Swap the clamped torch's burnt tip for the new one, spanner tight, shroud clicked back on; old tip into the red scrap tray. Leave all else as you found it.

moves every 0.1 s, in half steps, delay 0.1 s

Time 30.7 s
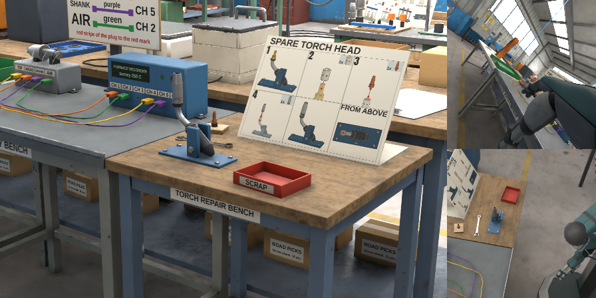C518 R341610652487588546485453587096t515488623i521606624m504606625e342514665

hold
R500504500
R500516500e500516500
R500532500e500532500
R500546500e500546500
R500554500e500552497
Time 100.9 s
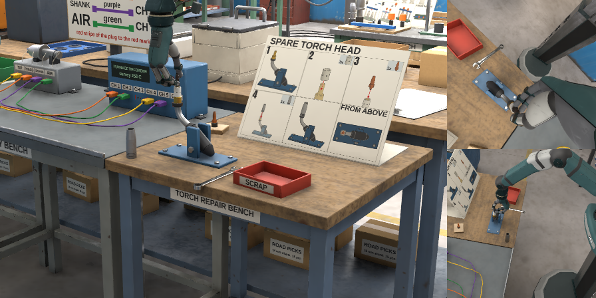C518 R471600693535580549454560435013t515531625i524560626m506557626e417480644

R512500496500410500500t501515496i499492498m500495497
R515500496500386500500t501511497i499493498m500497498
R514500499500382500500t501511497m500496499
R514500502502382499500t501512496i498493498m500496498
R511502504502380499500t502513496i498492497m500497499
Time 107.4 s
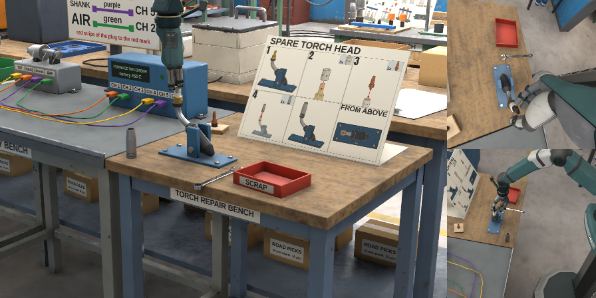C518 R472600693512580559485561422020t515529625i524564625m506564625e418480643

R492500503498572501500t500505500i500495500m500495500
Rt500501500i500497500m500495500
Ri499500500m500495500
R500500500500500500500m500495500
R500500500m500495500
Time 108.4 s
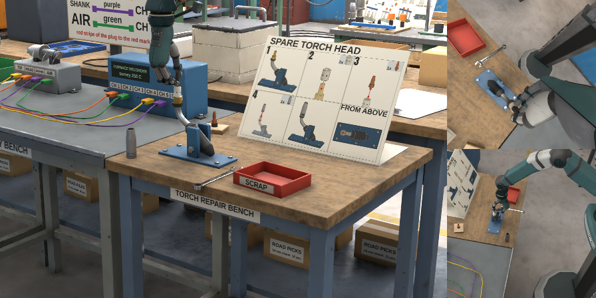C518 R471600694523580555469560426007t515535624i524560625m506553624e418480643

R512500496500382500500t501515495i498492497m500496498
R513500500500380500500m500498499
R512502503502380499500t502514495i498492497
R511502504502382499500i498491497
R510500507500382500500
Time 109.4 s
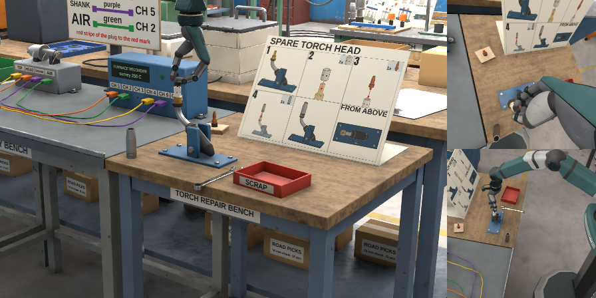C518 R473600694440580491579560512004t514536624i524560625m506550623e425493644

R494502512500382500500
R493500510500382500500
R490500510500382500500
R488502507498382501500
R486502505498382501500t503514495m500500501
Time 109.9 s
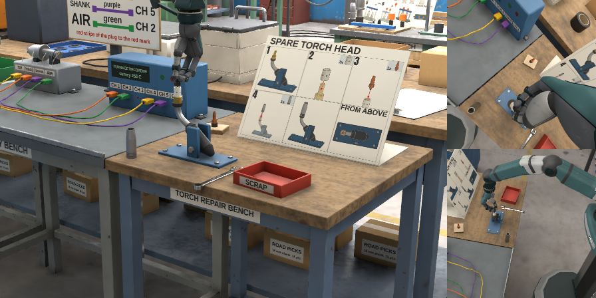C518 R473600695479580444529560575004t514536624i524560625m506550623e422496649

R486502501498380501500
R486500498498382501500
R486500495498382501500
R487502492498382501500
R488502491500382500500
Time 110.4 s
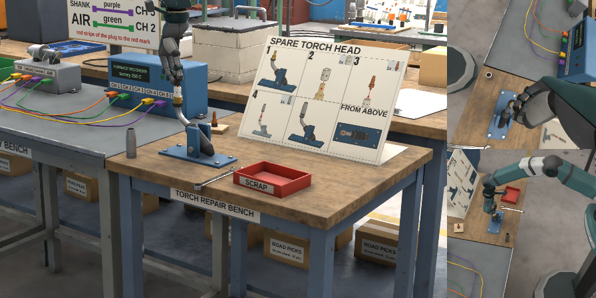C518 R472600695539580454449560561004t514536624i524560625m506549623e418490650

R492500489500382500500
R493500488498382501500
R496500485498382501500
R499500486500382500500
R500500487500390500500
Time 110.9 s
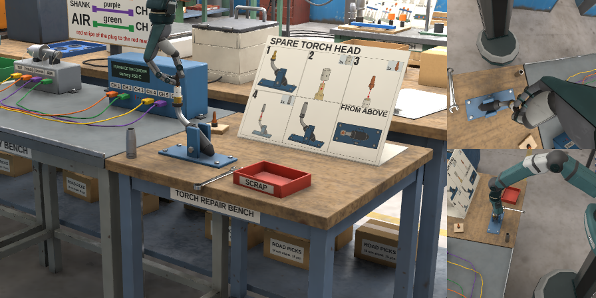C518 R471600694559580512422560485004t515535624i524560625m506549623e416482647

R500500490500428500500
R499500496500472500500t502511497i499493498
Rt501504499i500498499
Rt500499500i500501500m500501500
Rt500497500i500504500m500504500
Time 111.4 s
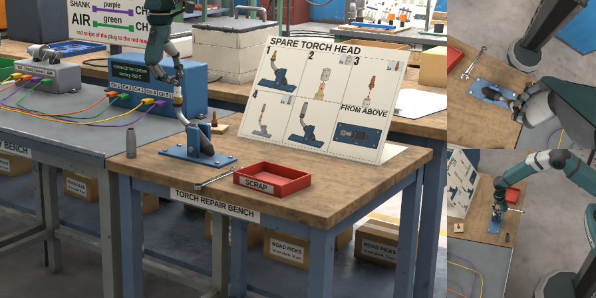C518 R471600694549580535435560453005t515534624i524560625m506549623e416481646

Rt500496499i500506500m500506500
Rt500492500i500509500m500516501
Rt500492500i500504501m500514502
Rt500497501m500511502
R500500500500508500500i500499500m500504501
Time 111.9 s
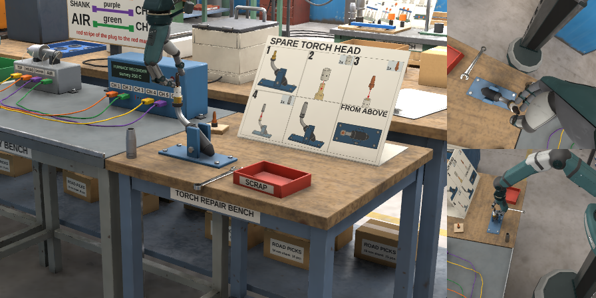C518 R471600694549580535435560454026t515525624i524568626m506565625e416481646

R498500504500546500500
R497500510500590500500
R498500514500614500500
R501502514500618500500
R504500512500618500500
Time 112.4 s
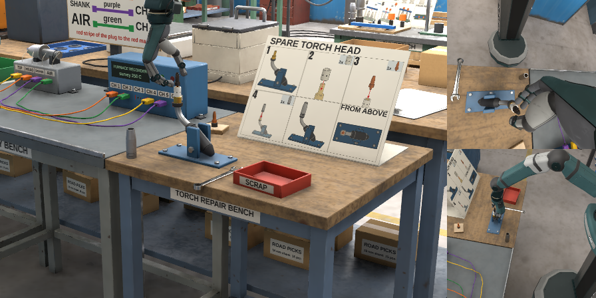C518 R471600695560580499420560502026t515526625i524567625m506567625e416485649

R506500511500618500500
R507500510500618500500
R512500509500620500500
R512502506500618500500
R512502503500618500500
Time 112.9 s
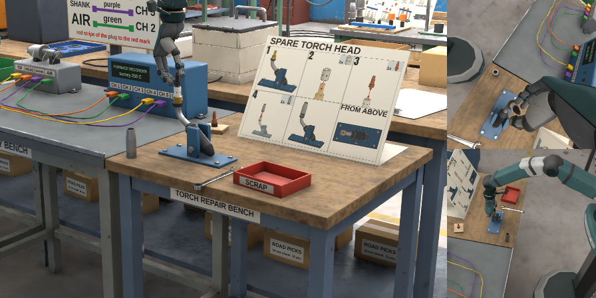C518 R472600695528580446462560570026t515526625i524567625m506567625e420494650

R513500500500618500500
R513498498502620499500
R512500493502618499500
R510500493500618500500
R508500491500618500500
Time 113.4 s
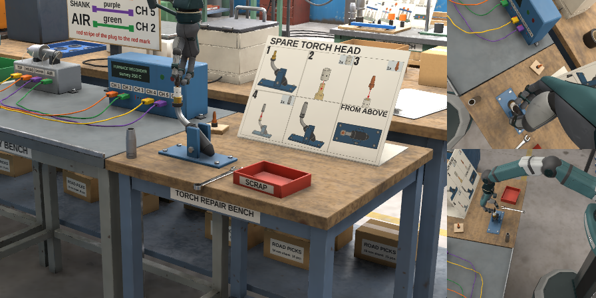C518 R473600695467580449543560567026t515526625i524567625m506567625e424497647

R507500490500618500500
R505500486500618500500
R502500486500618500500
R498500487500618500500
R496498488500618500500
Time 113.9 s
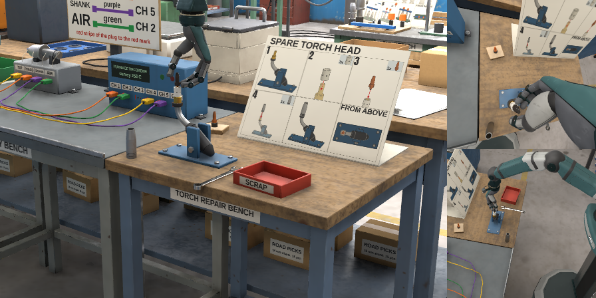C518 R473600694440580504579560494026t515526625i524567625m506567625e425490643

R494498489500618500500
R491500492500618500500
R488502494500618500500
R486500495500620500500
R488500497500620500500
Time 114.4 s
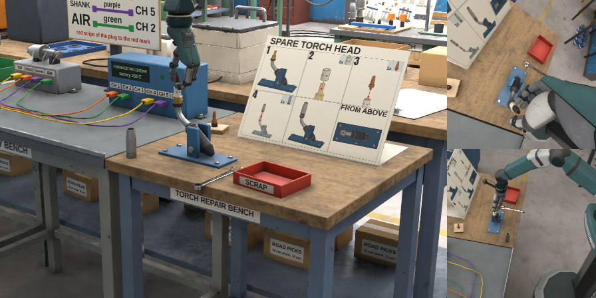C518 R472600693474580554534560428026t515526625i524567625m506567625e421481641

R487500500500618500500t500507499i500495500m500495500
R488500504500618500500
R489500506498610501500t500506500i500495500m500495500
R492500503498572501500t500504500i500495500m500495500
Rt500501500i499500500m500495500
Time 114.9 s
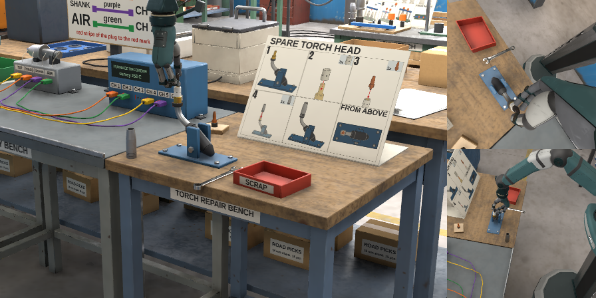C518 R471600694532580551457560433015t515532624i524562626m506562625e417480644

Rt500499500m500495500
R500500500500500500500m500495500
R500500500t501507498i500496499m500498498
Rt502512496i500493498m500496497
R502500499500492500500t501509498i500495499m500498498
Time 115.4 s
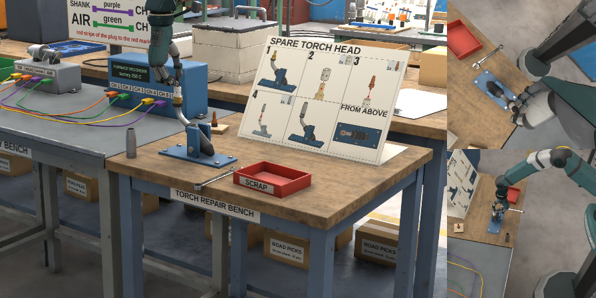C518 R471600694535580549453560435012t515533624i524560625m506557625e417480644

R506500495500452500500t501509498i499496499m500497499
R511500494500408500500t501510497i499495499
R514500495500384500500t502511496i499494498m500498499
R515502496500380500500t502512496i499493498
R516502501502380499500t502513496i498493498m500498499
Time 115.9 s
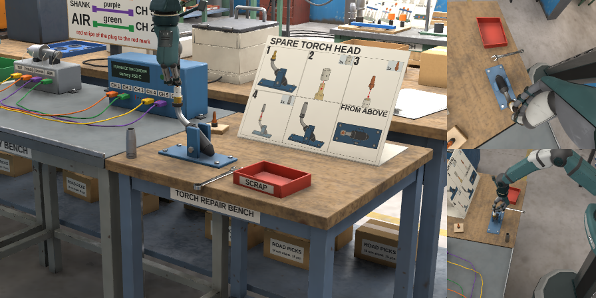C518 R472600693498580560502560420007t514535624i524560625m506555624e420481642

R514500505502380499500t503514495i498492497
R512500506502380499500t503514496m500498499
R509502508500380500500i499491497m500497499
R506502511500380500500
R504502512500380500500t504512496
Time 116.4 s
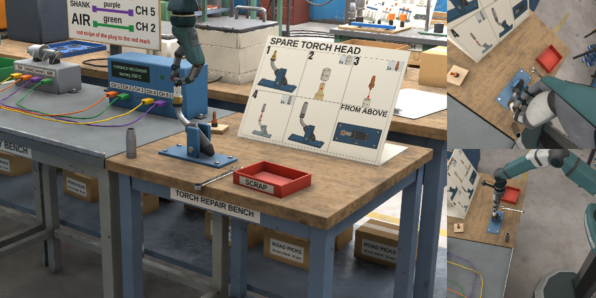C518 R473600694446580527571560464003t514538623i524558625m506552622e424488642

R502502513500380500500t504512496i497491497
R498502514500380500500
R495502514500380500500
R493502510500380500500
R490502510500380500500
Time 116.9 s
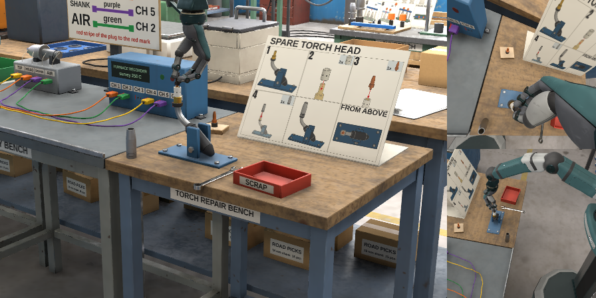C518 R473600695451580466566560546002t514538623i524559625m506551622e424496646

R489502508500380500500
R486502505500380500500
R487502502498380501500
R486502501498378501500
R486502498498386501500
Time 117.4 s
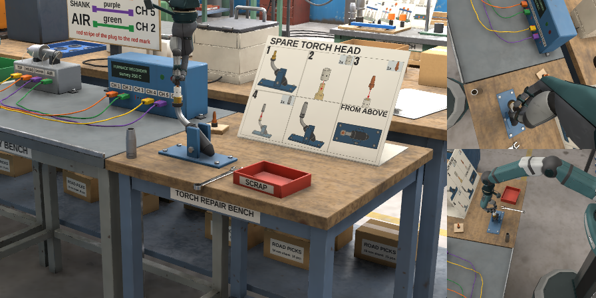C518 R472600695507580440491560579002t514538623i524558625m506551622e420495650

R492502499500428500500
R497502500500472500500t504509497i499492497
Rt501503499i500498499
Rt500499500i500501500m500501500
Rt500497500i500504500m500504500
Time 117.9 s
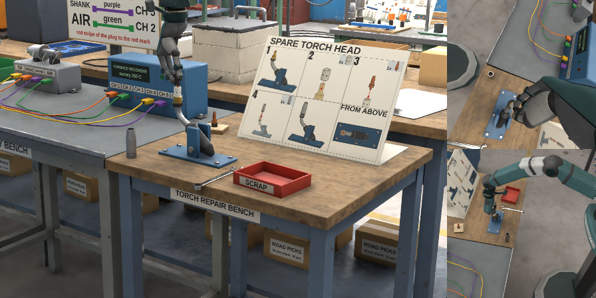C518 R472600695532580449458560568003t514537624i524558625m506551622e419492650

Rt500496500i500506501m500506501
Rt501491500i500510500m500514502
Ri500507500m500513502
Rt501495501i500502500m501513503
Rm501509503
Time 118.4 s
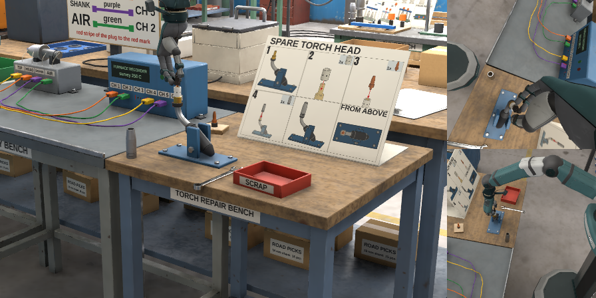C518 R472600695532580449458560568024t514527624i524568625m506564624e419493650

Rm500502501
Rm500498500
Rt501500500
hold
R500500500500506500500
R504500502500538500500
R508500501500574500500
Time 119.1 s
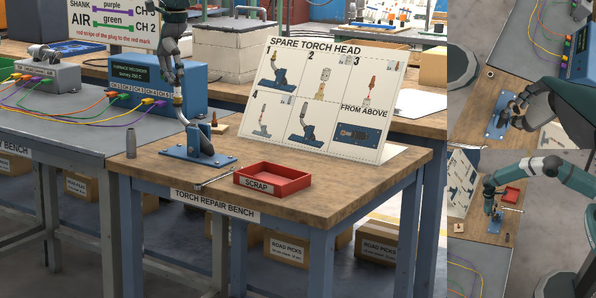C518 R472600695529580447461560570025t515527625i524567625m507567625e419493650

R511500502500592500500
R512500499500596500500
R512500499500598500500
R509500496500598500500
R509500496500596500500
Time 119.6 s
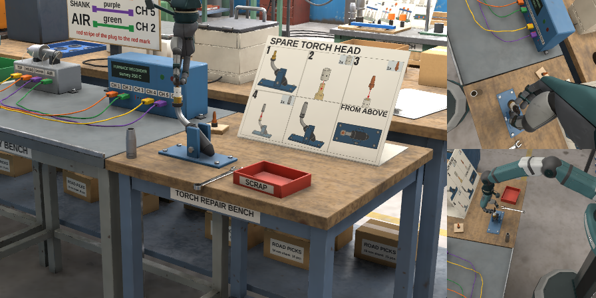C518 R473600695481580443525560576025t515527625i524567625m507567625e423497648

R508500494502590499500
R504502495506558495500
R499500496510522490500
R496500498512502486500
R496500498512500486500
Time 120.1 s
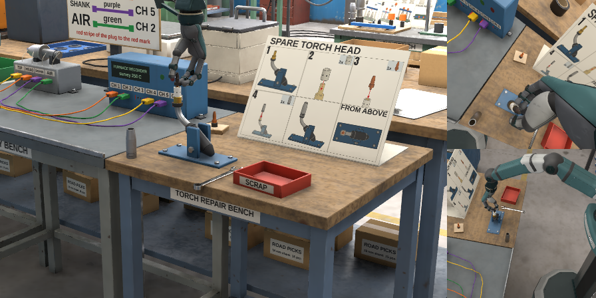C518 R473600695459583463562555555025t515527625i524567625m507567625e423491645

R496500498512500486500
R498500497514500485500
R498502497515498484500
R496502495515500484500
R495502496514500485500
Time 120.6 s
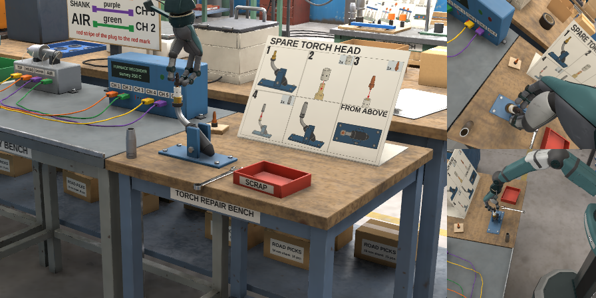C518 R472601694471592474569539562025t515527625i524567625m507567625e420482643

R496502498514500485500
R496502498515500484500
R498502497515500484500
R496502495514500485500
R496502498514500485500
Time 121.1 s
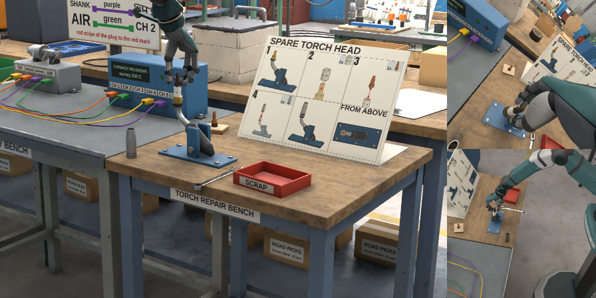C518 R472602694485598486573520565025t515527625i524567625m507567625e418477641

R496504498514500485500
R496504498514500485500
R498504497512500486500
R498502497510500487500
hold
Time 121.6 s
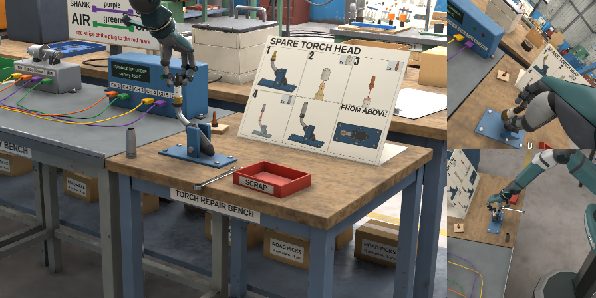C518 R472602694498600498574503567025t515527625i524567625m507567625e417476640

hold
R500500500500500500500
hold
R498500501t500506500i500495500m500496500
hold
Ri500495500m500495500
Rt500505500i500495500m500495500
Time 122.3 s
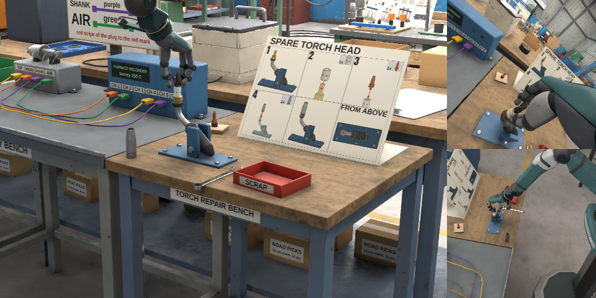C518 R471602694500600500574500567017t515531625i524562625m507563625e417475640

Rt500505500i500495500m500495500
Rt500505500i500495500m500498500
R498498501t500505500i500494500m500501500
Rt500503499i499498499m500498499
R500498500t500506497i499498498m499495498
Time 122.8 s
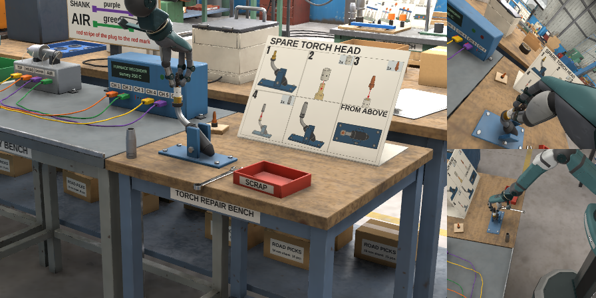C518 R471602694500600500574500567007t515536625i525556626m507561626e417475640

R500496500t501506497m499493497
R500492500t501507498i499497499m500494498
hold
hold
Rt499507498
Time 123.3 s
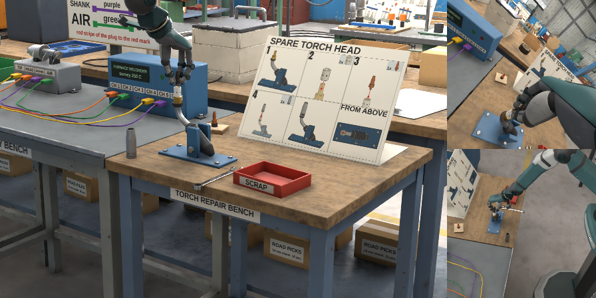C518 R471601694500600500574500567006t516537624i524556625m507559625e417475640

hold
R499496498
R499488498
R500478500
R500472500
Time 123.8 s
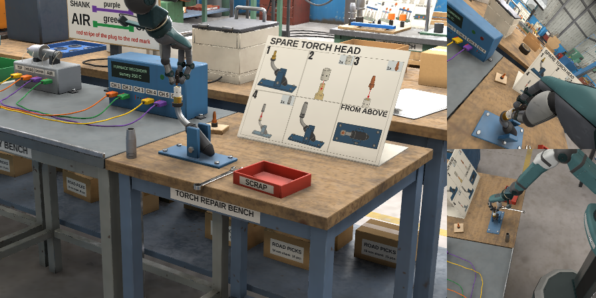C518 R471600694500600500574500567006t516537624i524556625m507559625e416473639

R500472500
R500482500
hold
hold
hold
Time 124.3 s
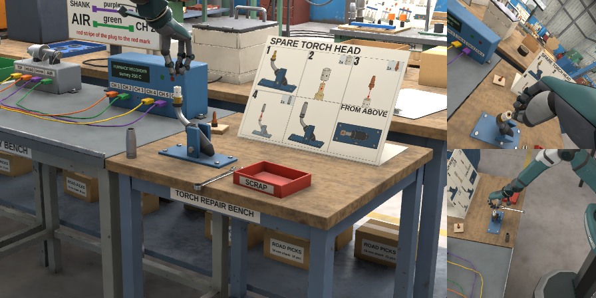C518 R471595694500600500574500567006t516537624i524556625m507559625e415470638

R508506491500502500500
R520512480500504500500
R537524462499508498500
R550532450500512497500
R558538441500514497500
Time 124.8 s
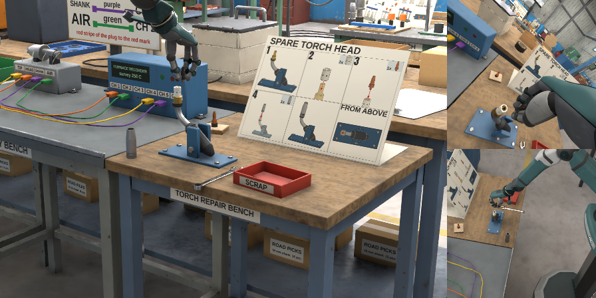C518 R478600687501600499578500563006t516537624i524556625m507559625e419474636

R563540437499514498500
R565542436499514498500
R566542435499514496500
R565540433499514496500t499508497m499494497
R565540433498514497500t499509497
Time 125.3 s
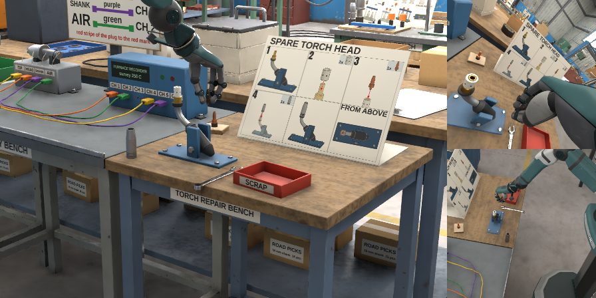C518 R494610671502600499585499552006t515537624i523556625m507559625e430483630

R565540433499512498500t500510497i500497499m499493497
R563542435499512498500
R563542435498512497500
R563540435498512497500t499509497
R563540435499512498500
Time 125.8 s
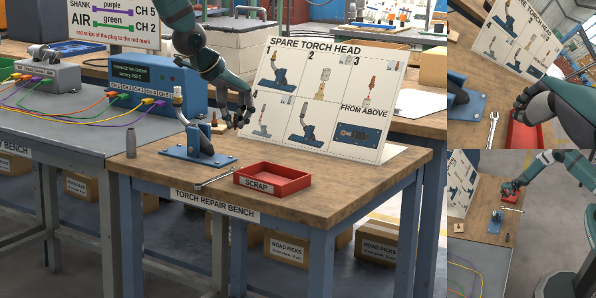C518 R511621655503600497590499543005t515538624i524556625m506559625e439496623

R563540435499512498500
R562542436499512496500
R558540441499510496500
R547536452499508498500
R535530463499506498500
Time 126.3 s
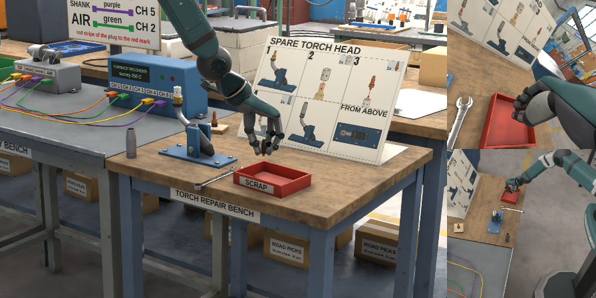C518 R526632640504600495594498534005t515538624i524556625m506559625e445510615

R520528477
R510524487t499506498i499499500m500494498
R504514495
hold
hold
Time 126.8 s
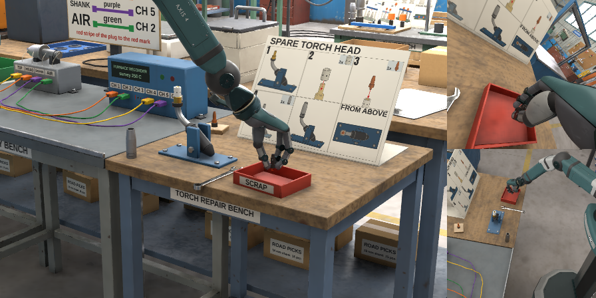C518 R529637637505600495595497532006t515537624i524556625m506559626e446516613

R500508500502502499500
R500518500504504499500
R499524498504506499500
R499524498504504499500
R500520500
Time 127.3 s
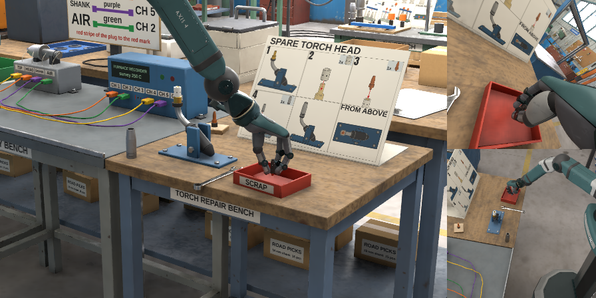C518 R528641637505600497596496529006t515537624i523556625m506559626e446520613

R500516500502502499500
R500514500
R500512500
hold
Rt499505498m500496498
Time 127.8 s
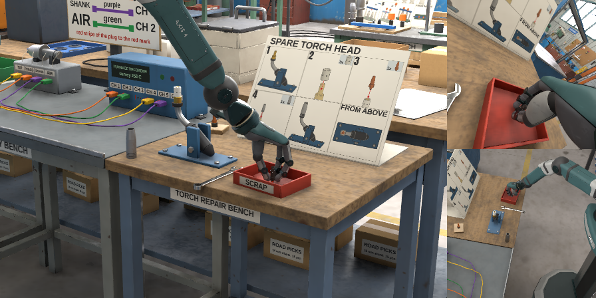C518 R529644637505600498596495528006t515537624i523556625m506559626e446524613

Rt500502500i500499500m500499500
Rt500499500i500501500m500501500
Rt500497500i500504500m500503500
Rt500495500i500506500m500505500
Rt500490500i500510500m500509500
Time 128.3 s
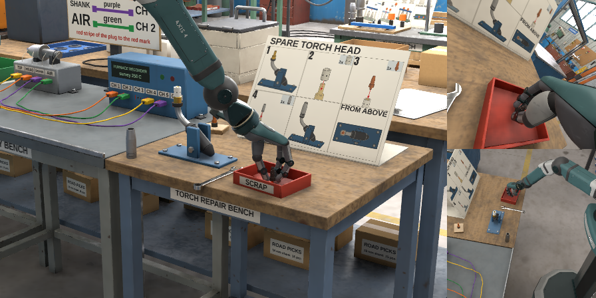C518 R529644637505600498596495528012t515534624i524560625m506562626e446524613

Rt500492500m500506500
Rt500495500
Rt500499500
Rm500499500
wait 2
R500488500
R497474502
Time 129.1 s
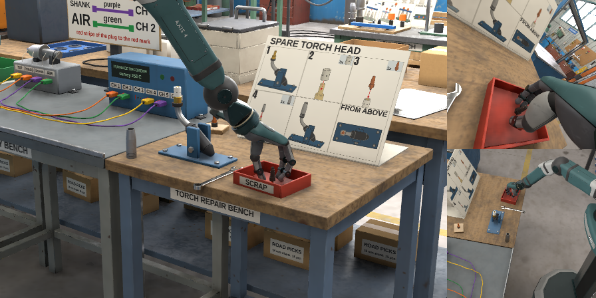C518 R529644637505600498596495528026t515526625i524567625m506567626e446523613

R492460516500496500500
R482454536498494501500
R471462562500490503500
R460474583500486503500
R455486594500484503500
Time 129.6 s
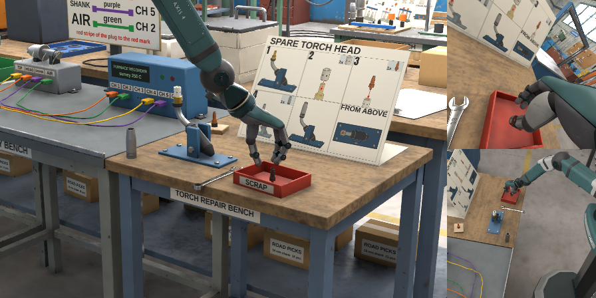C518 R524635646505600498594496534026t515526625i524567625m506567626e444513619

R455492597500484503500
R455494594500484503500
R458494587501486502500
R469496566501490502500
R480498543501494502500
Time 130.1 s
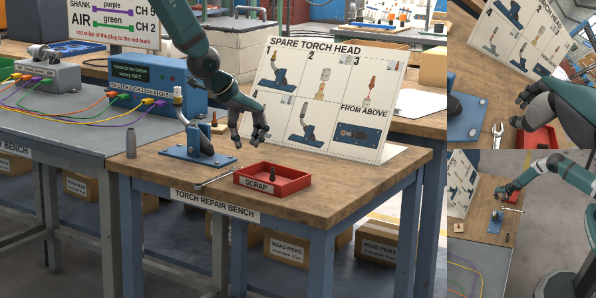C518 R513633669503600499589498546026t515526625i524567625m506567626e439511630

R490498523
R496498508500498500500
R498500501
hold
B501500500
